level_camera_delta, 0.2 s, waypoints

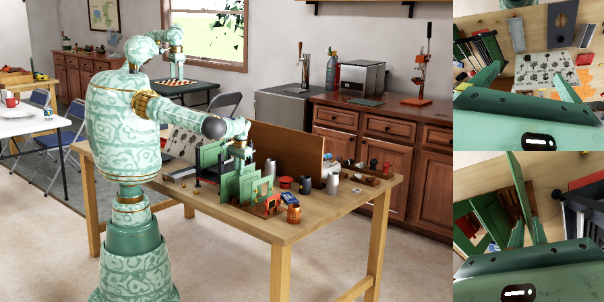R 53 734 1969, -4 100 2, -69 -4 72, 19. L -249 373 2347, 0 100 0, -41 0 91, 110. Base. Camera 872, 0 31 95, 100 0 0

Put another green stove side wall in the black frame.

R500501501 L500500500 B500500500
